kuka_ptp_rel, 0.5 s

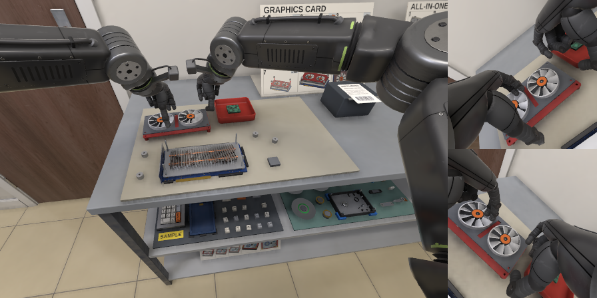R joints 115 23 -110 83 96 -54 51, 604 -21 88, -11 15 -98, 97 24 -7, 31, tips 13 9 91, 13 69 91, 5 36 62, -8 34 56, -18 33 50. L joints 123 29 -118 95 91 -54 67, 583 73 85, -8 -14 -99, -100 4 7, 72, tips 13 3 105, 20 -82 105, 5 -82 106, -8 -34 55, -18 -33 50. Torso joints 533. Base. Camera 135 -11 386, 70 -10 -71, -14 -99 0

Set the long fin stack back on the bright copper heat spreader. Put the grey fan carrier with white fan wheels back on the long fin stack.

R: PTP_REL {A1 -4.59, A2 -6.63, A3 1.19, A4 -11.05, A5 1.37, A6 0.27, A7 -2.73}
R: GRIP(31.0)
L: PTP_REL {A1 -5.63, A2 1.05, A3 1.91, A4 -8.72, A5 3.79, A6 2.30, A7 -10.16}
L: GRIP(72.5)
